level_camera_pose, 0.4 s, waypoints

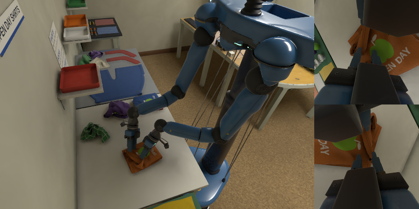R -129 965 641, -5 84 -54, -47 -49 -73, 32. L -53 971 599, -43 84 -32, 38 49 79, 32. Base. Camera 1023, 2 68 73, 100 -3 0
R468741410495584446453451427032 L487743400457584468538549579032 B500500500

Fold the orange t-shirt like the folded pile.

R468741409493580441455444430044 L486742400454580461534556576044
